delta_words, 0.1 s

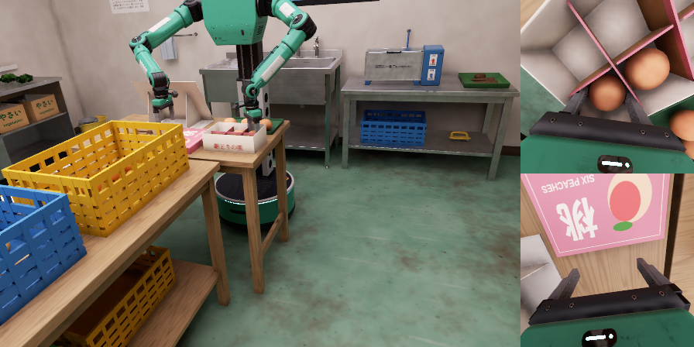R -516 525 1782, -1 100 0, -34 0 -94, 110. L -70 581 1670, 0 100 0, -43 0 90, 72. Base. Camera 1435, -3 43 90, 100 7 0

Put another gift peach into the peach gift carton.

R right 0 open 1 L left 1 up 10 tipaway 0
